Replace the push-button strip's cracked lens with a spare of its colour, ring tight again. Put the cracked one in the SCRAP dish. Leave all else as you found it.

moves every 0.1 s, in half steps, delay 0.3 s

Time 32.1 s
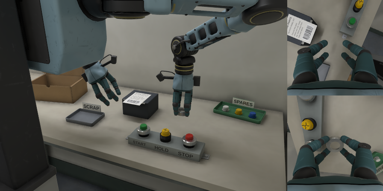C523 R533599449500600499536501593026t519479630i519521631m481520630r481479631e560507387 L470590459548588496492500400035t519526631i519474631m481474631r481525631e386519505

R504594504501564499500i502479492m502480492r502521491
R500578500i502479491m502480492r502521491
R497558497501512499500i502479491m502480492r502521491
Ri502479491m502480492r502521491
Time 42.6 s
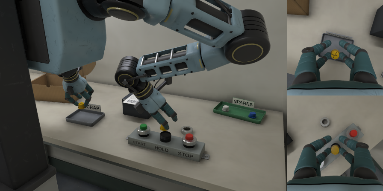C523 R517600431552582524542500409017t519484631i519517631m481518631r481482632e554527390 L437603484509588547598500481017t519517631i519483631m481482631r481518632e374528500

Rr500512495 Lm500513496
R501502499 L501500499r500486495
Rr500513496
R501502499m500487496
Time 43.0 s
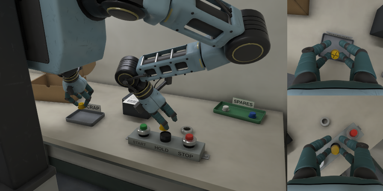C523 R517600431551583524542500409017t519484631i519517631m481518631r481482631e554527390 L437603484509588547598500481017t519517631i519483631m481482631r481518632e374528500

Rm500487495
Rr500513495 L500498497m500514495r500486495
hold
Rm500486495
Lr500486494
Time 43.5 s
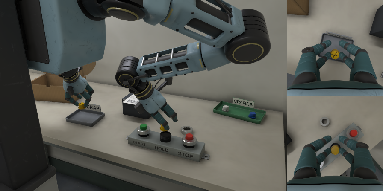C523 R517600431551583524542500409017t519484631i519517631m481518631r481483631e554527390 L437603484509588547598500481017t519517631i519483631m481482631r481518631e374528500

L500502497
R503508500 L501522493m500515495e523498508
R508516500r500514495e501494507 L500544489r500485494e547494515
R508524500e500494511 L500560489e562492517
R506524500m500485495e499494516 L499562493m500515494e562494514
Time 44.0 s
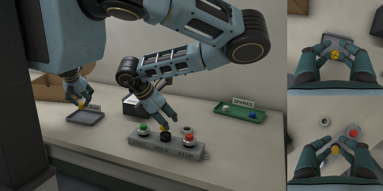C523 R517600431551583524542500409017t519484631i519517631m481518631r481483631e554527390 L437603484509588547598500481017t519517631i519483631m481482631r481517631e375528500

R503522500e497498517 L499554496e551496508
R499518499e497500514 L499542499m500516494e538498507
R499514499e497500511 L499528499e525498503
R499510499e497500508 L499518499e516498501
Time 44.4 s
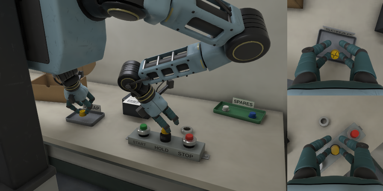C523 R518604432551583524542500409017t519484631i519517631m481518631r481483631e554527391 L438612483509588548598500481017t519517631i519483631m481482631r481517631e382528502

Rr500514494
Lm500516494
Rm500484495
Rr500515495 Lr500484495
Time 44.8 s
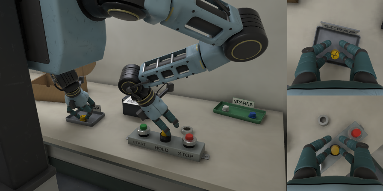C523 R518606432551583524542500409017t519484631i519517631m481518631r481483631e554527393 L437617483509588547598500481017t519517631i519483631m481482631r481517631e387528503

hold
Lm500517493r500484494
hold
Rt500495500i500505500m500489495r500511495 Lt500505500i500495500m500512494r500488495
Rt500483500i500516500m500502497r500498497 Lt500517500i500483500m500499497r500502497
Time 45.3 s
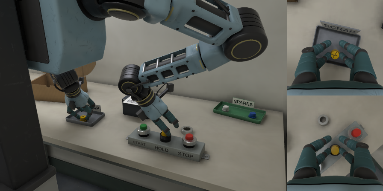C523 R518606432551583524542500409017t519484631i519517631m481517631r481482631e554527394 L437617483509588547598500481017t519517631i519483631m481482631r481518631e388528503

Rt500482500i500518500m500508498r500492498 Lt500518500i500482500m500493498r500507497
Rm500511499r500489499 Lm500490499r500510498
Rm500513500r500488500 Lm500488500r500511500
Rm500511501r500489501 Lm500488502r500511502
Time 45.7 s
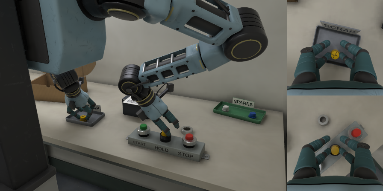C523 R518606432551583524542500409028t519478632i519522631m481518631r481482630e554527394 L437617483509588547598500481029t519523631i519478631m481482630r481519631e388528503

Rm500508501 Lm500491502r500509502
Rm500505501r500495501
hold
hold
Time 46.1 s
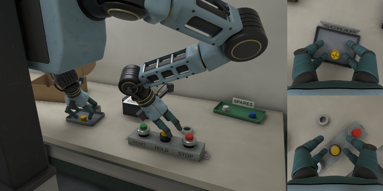C523 R518606432551583524542500409054t519465631i519535631m481531630r481469630e553527394 L438617483509588547598500481054t519535631i519465631m481470630r481530630e388528503

R500496500t500505499i500495500m500495500r500505500 L499496499
R506468506500496500500t500505499 L500470497
R516438515497488503500t500505500i500495500 L499438499
R530434530490456513500t500506500i500490499m500490499r500510499 L500408497
R543448542480420523500t500501500i500499500m500499500r500501500 L499392499
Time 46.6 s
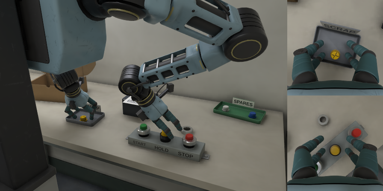C523 R518606432551583524542500409052t519466631i519534631m481534631r481466631e554527394 L438617483509588547598500481055t519536631i519465631m481465631r481535631e388528503

R553474549472388528500e532408368 L499390499500500500500
R557490556465370530500r500497501e518430385 L499396499
R558504561462364527500e507456436 L499424499
R557514565459362521500e504470499 L500454500
